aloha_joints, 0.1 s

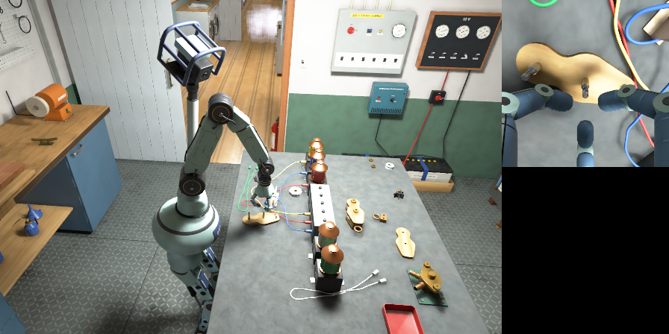R joints -10 11 136 -2 27 10, 316 60 86, 0 0 -100, 100 4 0, 29, tips 0 -23 132, 20 11 132, -19 11 132. Torso joints 309. Base. Camera 352 -1206 1196, -7 82 -57, 100 9 1
[-0.183, 0.194, 2.380, -0.028, 0.480, 0.169, 0.21, 0.000, -0.023, 0.132, 0.020, 0.011, 0.132, -0.019, 0.011, 0.132, 0.309, 0.000, 0.000, 0.000]

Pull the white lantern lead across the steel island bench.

[-0.188, 0.194, 2.380, -0.038, 0.479, 0.183, 0.21, 0.000, -0.023, 0.132, 0.020, 0.012, 0.132, -0.019, 0.011, 0.132, 0.309, 0.000, 0.000, -0.001]
